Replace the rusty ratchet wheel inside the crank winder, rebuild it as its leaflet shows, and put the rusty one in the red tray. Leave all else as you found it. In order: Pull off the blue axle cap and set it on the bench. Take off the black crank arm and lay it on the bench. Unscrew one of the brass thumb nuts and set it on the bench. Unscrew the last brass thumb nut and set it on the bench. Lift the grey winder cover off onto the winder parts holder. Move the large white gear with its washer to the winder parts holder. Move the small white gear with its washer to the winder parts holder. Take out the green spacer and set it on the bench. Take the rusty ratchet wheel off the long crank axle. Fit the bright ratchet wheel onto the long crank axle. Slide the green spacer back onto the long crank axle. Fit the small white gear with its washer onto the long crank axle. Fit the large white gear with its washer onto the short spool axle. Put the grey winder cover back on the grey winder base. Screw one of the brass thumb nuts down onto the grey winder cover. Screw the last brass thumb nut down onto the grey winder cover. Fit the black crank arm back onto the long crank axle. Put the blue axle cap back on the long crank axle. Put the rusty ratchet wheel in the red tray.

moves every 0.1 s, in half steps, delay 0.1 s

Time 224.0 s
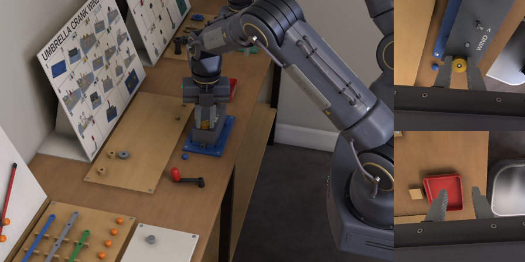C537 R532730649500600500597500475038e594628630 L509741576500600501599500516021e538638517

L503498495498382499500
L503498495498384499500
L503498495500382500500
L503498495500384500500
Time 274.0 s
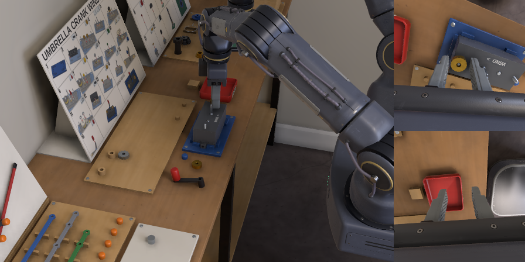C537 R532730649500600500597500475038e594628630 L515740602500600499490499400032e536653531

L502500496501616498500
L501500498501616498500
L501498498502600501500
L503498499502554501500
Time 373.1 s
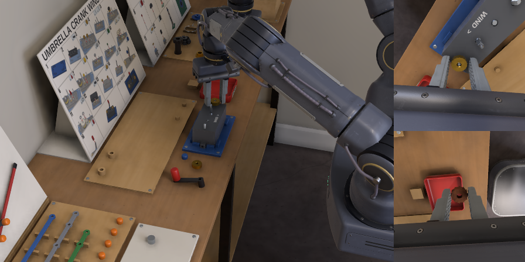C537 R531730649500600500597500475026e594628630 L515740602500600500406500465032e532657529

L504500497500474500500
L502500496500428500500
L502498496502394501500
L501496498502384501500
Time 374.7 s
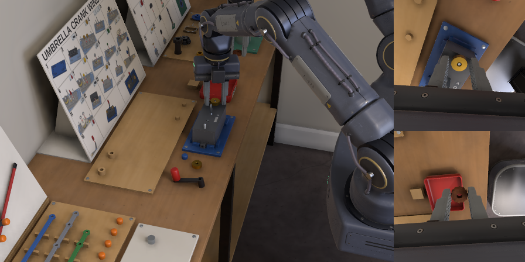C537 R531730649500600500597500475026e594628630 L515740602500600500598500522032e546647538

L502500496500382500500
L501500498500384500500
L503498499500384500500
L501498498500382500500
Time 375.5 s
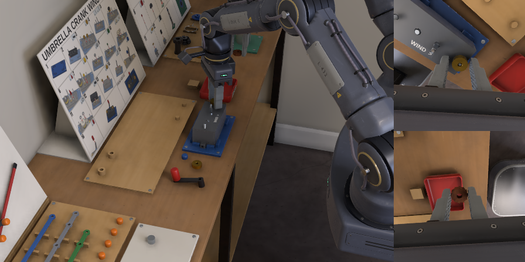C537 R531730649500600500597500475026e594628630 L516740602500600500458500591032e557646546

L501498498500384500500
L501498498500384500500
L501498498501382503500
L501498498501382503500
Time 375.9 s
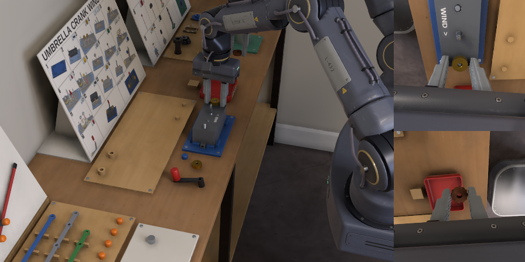C537 R531730649500600500597500475026e594628630 L515740602501600500404501527032e563647549

L501500498500382500500
L501500498500384500500
L502498496500410500500
L502498496500456500500
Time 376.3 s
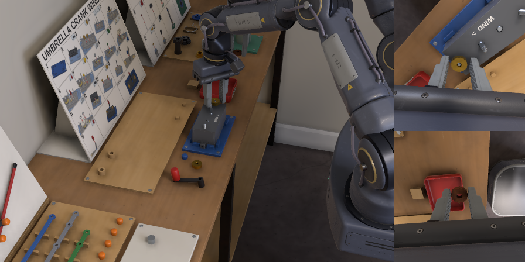C537 R531730649500600500597500475026e594628630 L516740602500600500417500444032e568649553

L499498497500490500500
hold
hold
L501498498500500500485
hold
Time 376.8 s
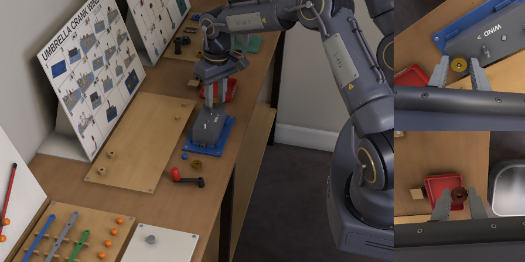C537 R531730649500600500597500475026e594628630 L515740602500600500424500435032e569649554

hold
hold
L502498496
hold
L502498496502528501492
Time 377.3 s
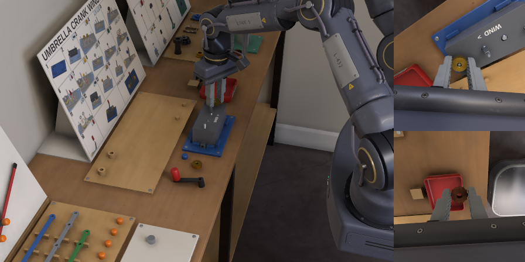C537 R531730649500600500597500475026e594628630 L515740602500600500424500435023e569649554

L502498496502574501500
L501500498500604500500
L501500498500614500500
L501498498500618500500
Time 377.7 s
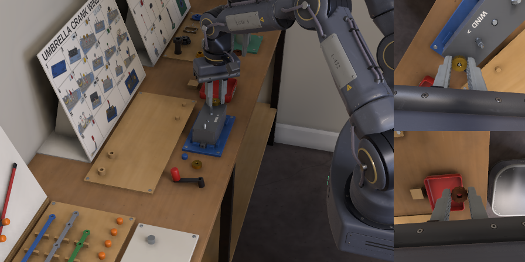C537 R531730649500600500597500475026e594628630 L516740602500600500403500477023e566648552

L501498498500618500500
L501498498500616500500
L502498496500616500500
L502498496501618498500
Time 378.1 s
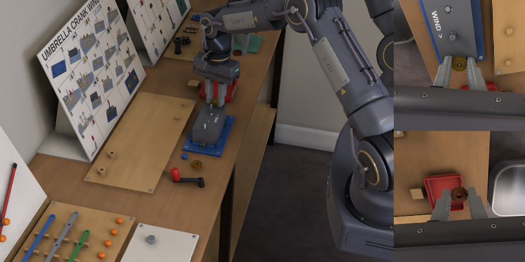C537 R531730649500600500597500475026e594628630 L516740602500600500420500560023e561646548

L501498498501618498500
L501498498500618500500
L501498498500616500500
L502498496500616500500
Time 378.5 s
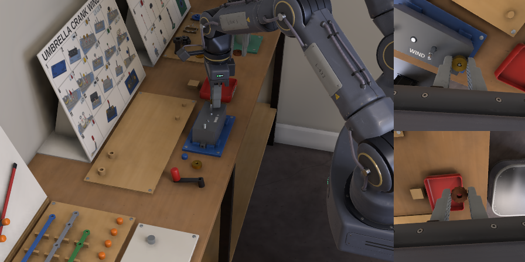C537 R531730649500600500597500475026e594628630 L516740602500600500497500600023e555645544

L502498496500618500500
L501498498500618500500
L501498498500618500500
L501498498500616500500
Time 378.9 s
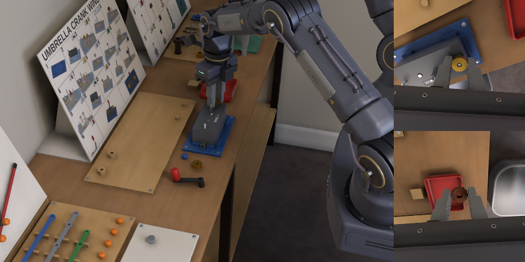C537 R531730649500600500597500475026e594628630 L516740602500600500575500566023e549646540

L502498496500616500500
L502498496500618500500
L501498498500618500500
L501498498500618500500
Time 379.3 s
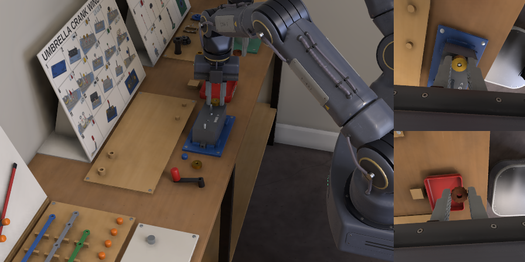C537 R531730649500600500597500475026e594628630 L516740602500600500599500484023e544648536

L501498498500616500500
L502498496500616500500
L502498496500620500500
L502498496500618500500
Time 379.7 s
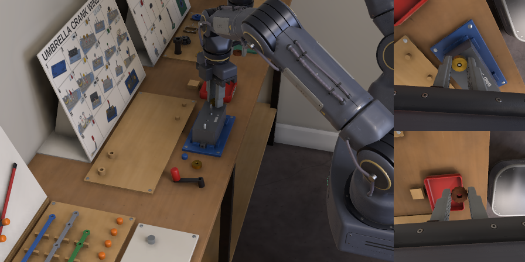C537 R531730649500600500597500475026e594628630 L515740602500600500550500414023e539651533

L501498498500618500500
L501498498500616500500
L501498498500616500500
L502498496500616500500
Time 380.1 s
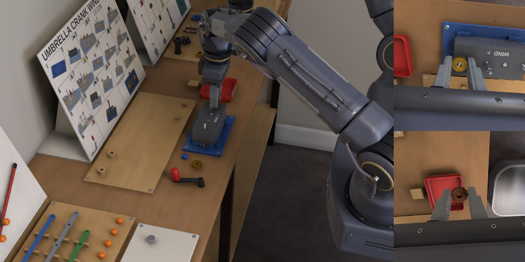C537 R531730649500600500597500475026e594628630 L515741602499600500465500406023e535654531

L502498496500620500500
L502498496500594500500
L501498498500544500500
hold
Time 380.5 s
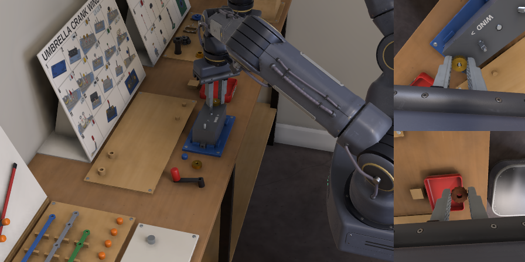C537 R531730649500600500597500475026e594628630 L516741602500600500408500461023e532657528

hold
L502498496500500500510
L502498496500500500509
hold
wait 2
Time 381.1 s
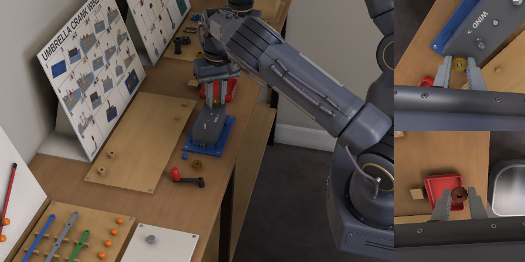C537 R531730649500600500597500475026e594628630 L516741602500600500406500466028e532657528

hold
L501498498500492500500
L501498498500450500500
L501498498500406500500
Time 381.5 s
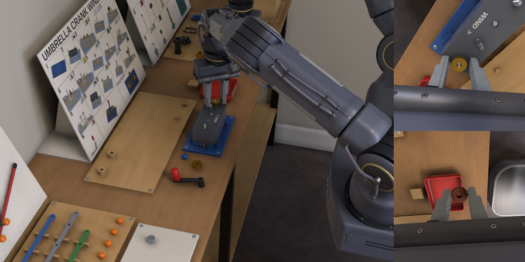C537 R531730649500600500597500475026e594628630 L516741602500600500407500463032e532657529

L501498498500386500500
L501498498500382500500
L501498498500384500500
L501498498500384500500
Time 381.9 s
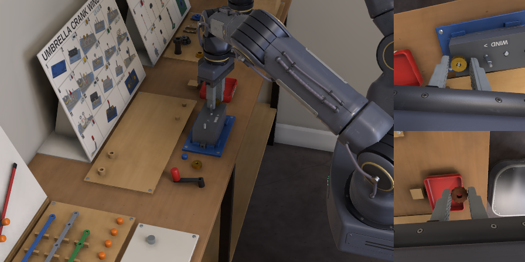C537 R531730649500600500597500475026e594628630 L515741601500600500460500408032e535654531

L501498498500382500500
L501498498500382500500
L501498498500382500500
L502498496500382500500
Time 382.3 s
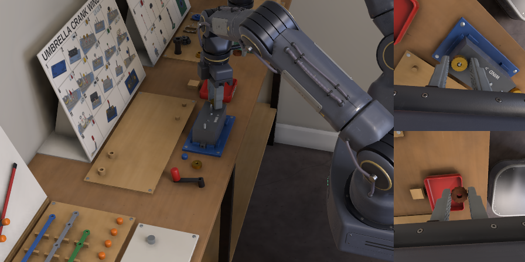C537 R531730649500600500597500475026e594628630 L515741602500600500545500411032e539651533

L504498497499384502500
L501498498499384502500
L501498498500384500500
L501498498500382500500
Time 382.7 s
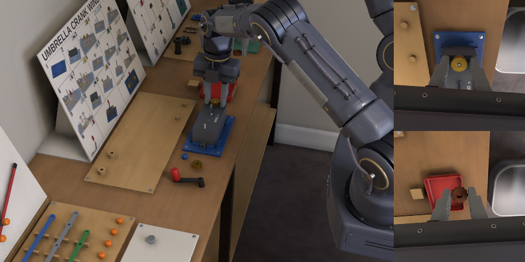C537 R531730649500600500597500475026e594628630 L515741602500600500597500478032e544648537

L502498496500380500500
L504500497500382500500
L501500498500382500500
L501498498500384500500
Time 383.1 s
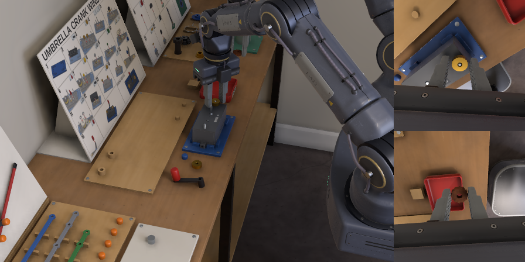C537 R531730649500600500597500475026e594628630 L516741602500600499578500562032e549646540

L501498498502382501500
L502498496502382501500
L502498496500382500500
L501498498500384500500
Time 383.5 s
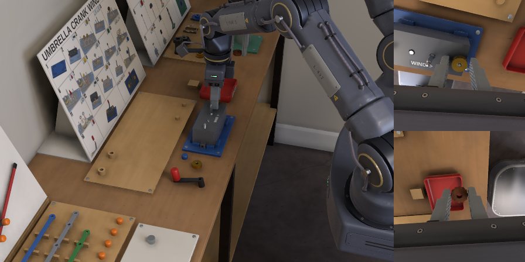C537 R531730649500600500597500475026e594628630 L516741602500600500502500600032e555645544

L501498498500382500500
L501498498500384500500
L501498498500384500500
L501498498500382500500
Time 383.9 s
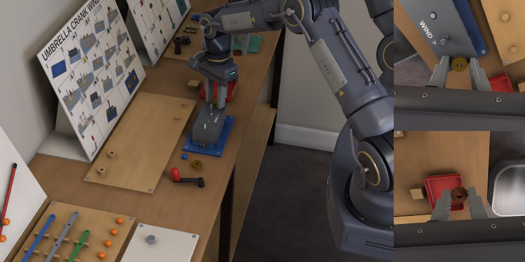C537 R531730649500600500597500475026e594628630 L515741602500600500424500565032e560646548

L501498498500382500500
L502500496500382500500
L502500496499384502500
L501498498499390502500
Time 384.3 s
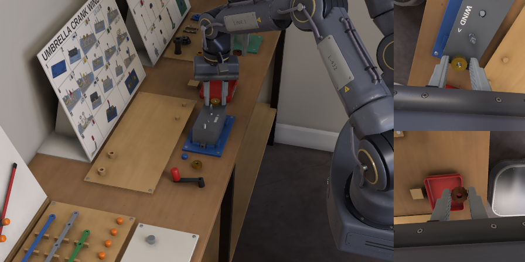C537 R531730649500600500597500475026e594628630 L515741602501600500402501482032e566648552

L501498498502432501500
hold
L501498498500496500500
hold
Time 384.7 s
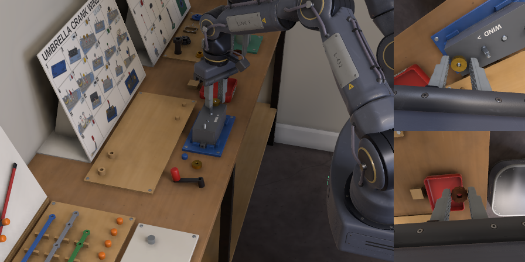C537 R531730649500600500597500475026e594628630 L515741602500600500424500435032e569649554

hold
L502498496500502500487
hold
L501498498
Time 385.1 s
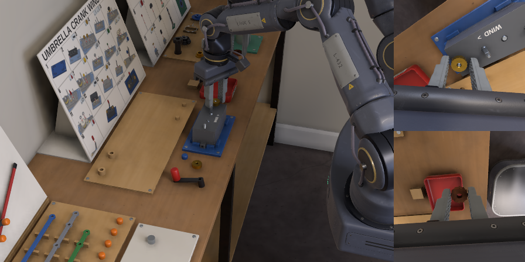C537 R531730649500600500597500475026e594628630 L516741602500600500424500435032e569649554

hold
hold
hold
L502498496500508500500
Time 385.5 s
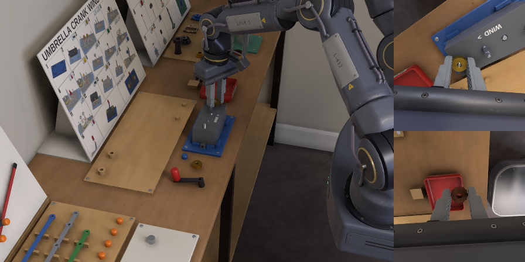C537 R531730649500600500597500475026e594628630 L516741602500600500424500435022e569649554

L502498496500546500500
L501498498500586500500
L501498498500606500500
L501498498502610501500
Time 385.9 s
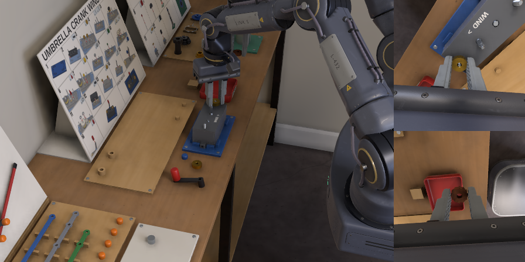C537 R531730649500600500597500475026e594628630 L516741602500600500403500474022e567648552

L502498496502610501500
L502498496500610500500
L501498498500610500500
L499498497500610500500
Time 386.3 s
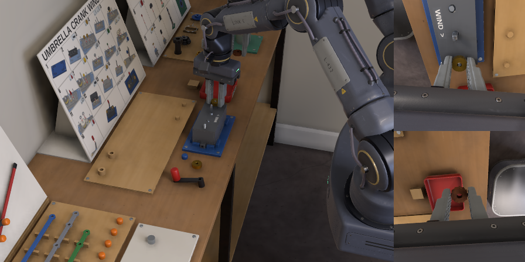C537 R531730649500600500597500475026e594628630 L516741602500600500416500554022e562646549

L501498498500612500500
L502498496500608500500
L502498496500610500500
L501498498498608499500
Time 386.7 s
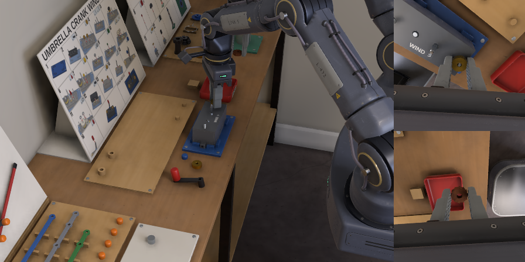C537 R531730649500600500597500475026e594628630 L516741602500600500484500599022e556645545

L501498498498608499500
L502498496501612498500
L502498496501610498500
L502498496500610500500
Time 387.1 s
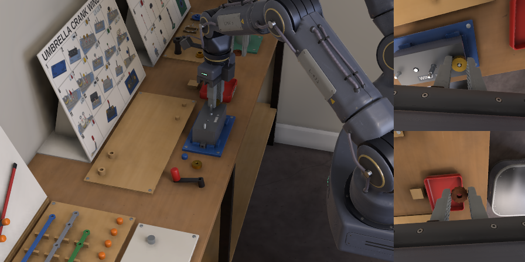C537 R531730649500600500597500475026e594628630 L516741602500600500562500579022e551646541

L502498496500612500500
L499498497500610500500
L499498497500608500500
L502498496500612500500
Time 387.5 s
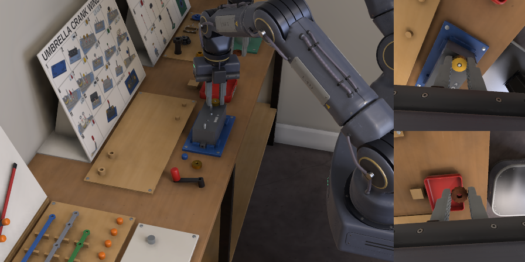C537 R531730649500600500597500475026e594628630 L515741602500600500600500507022e546647538

L502498496500612500500
L502498496500610500500
L502498496500610500500
L502498496500608500500
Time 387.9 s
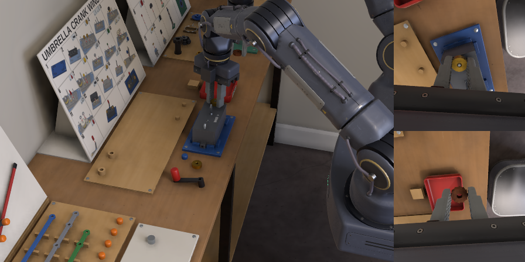C537 R531730649500600500597500475026e594628630 L515741602500600500572500431022e541650534

L502498496500610500500
L501498498500612500500
L501498498500610500500
L499498497500610500500
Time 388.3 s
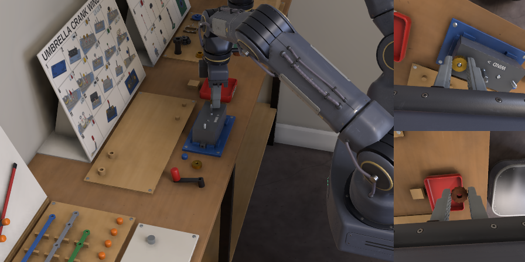C537 R531730649500600500597500475026e594628630 L516741602500600500498500400022e537652532

L501498498500612500500
L502498496500604500500
L502498496500566500500
L502498496500524500495
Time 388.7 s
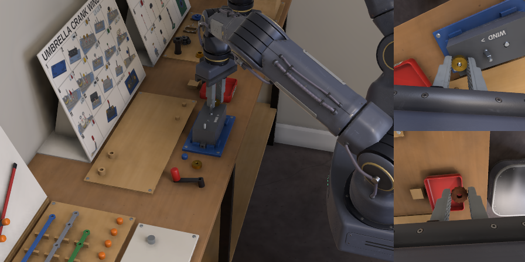C537 R531730649500600500597500475026e594628630 L515741602500600500429500429023e533655530

L501498498500504500500
hold
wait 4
L501498498500500500511
hold
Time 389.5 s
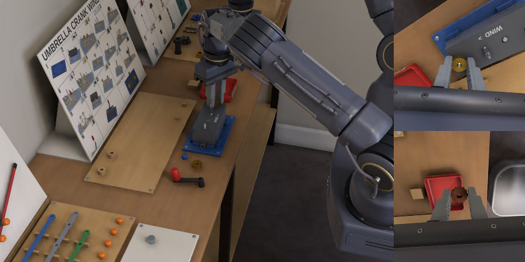C537 R531730649500600500597500475026e594628630 L515741602500600500426500433022e533656530

hold
hold
hold
hold
L502492496
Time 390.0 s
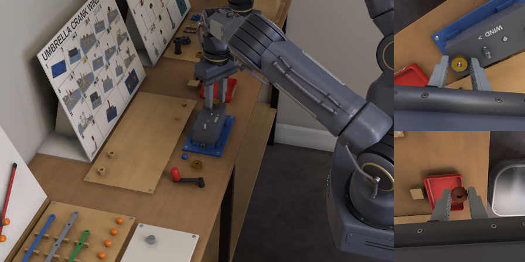C537 R531730649500600500597500475026e594628630 L515741602500600500426500433033e533656530

L502480496500498500500
L501464494500488500500
L500450487502474501500
L497454476500450500500
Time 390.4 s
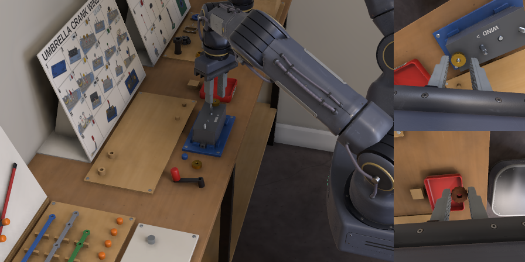C537 R531730649500600500597500475026e594628630 L515735601500600500430500428033e534654529

L491474464500422500500
L489494456500404500500
L489506452500396500500
L490510450500390500500
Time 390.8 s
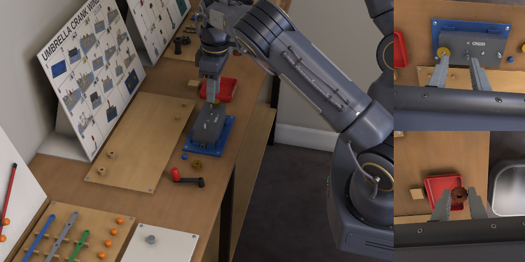C537 R531730649500600500597500475026e594628630 L513731593500600500484500401033e535646524

L491510452500392500500
L491510452500394500500
L491512452500394500500
L489512452500392500500
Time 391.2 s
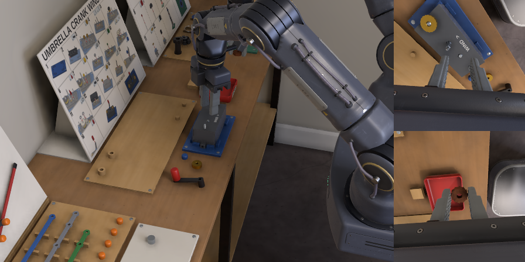C537 R531730649500600500597500475026e594628630 L511734583500600500561500421033e537640519

L491510452500392500500
L491510452500392500500
L491510452500394500500
L490512450500390500500
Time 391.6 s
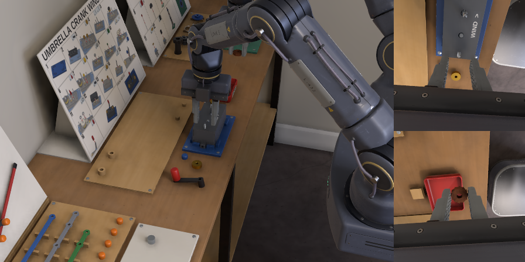C537 R531730649500600500597500475026e594628630 L509737573500600500599500490033e541635517

L489510452500392500500
L489512452500392500500e520488508
L489512452500392500500
L491512457500400500500
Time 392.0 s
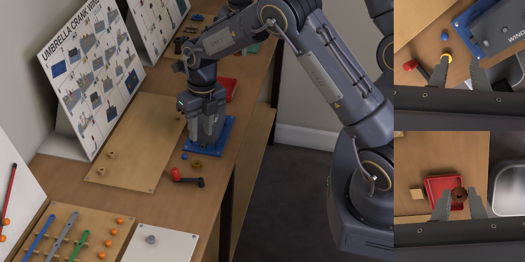C537 R531730649500600500597500475026e594628630 L506740563500600500575500566033e545631517

L491514460500412500500
L495518470500436500500
L499522484500468500500
L502520492500488500500
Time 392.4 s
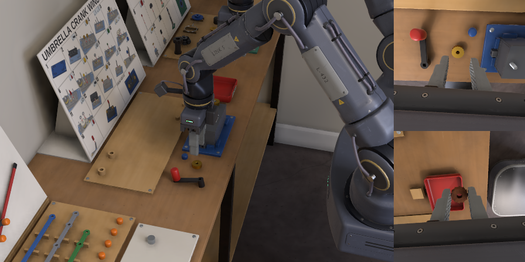C537 R531730649500600500597500475026e594628630 L504743556500600500527500596033e547630519

hold
L501500498500500500500
hold
hold
L501510498
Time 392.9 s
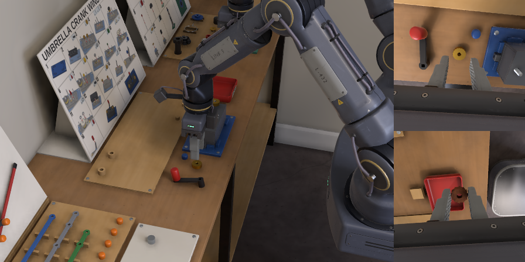C537 R531730649500600500597500475026e594628630 L504745555500600500525500597033e547631520

L501522498
L501534498
L501540498
L501534498
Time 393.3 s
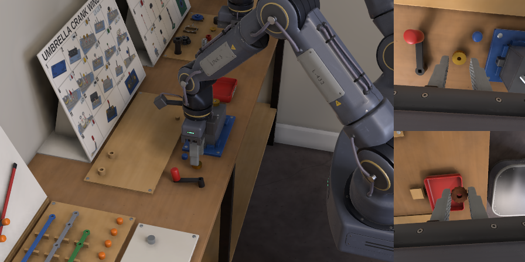C537 R531730649500600500597500475026e594628630 L504751555500600500525500597033e545633521

L501520498
hold
L501502498
hold
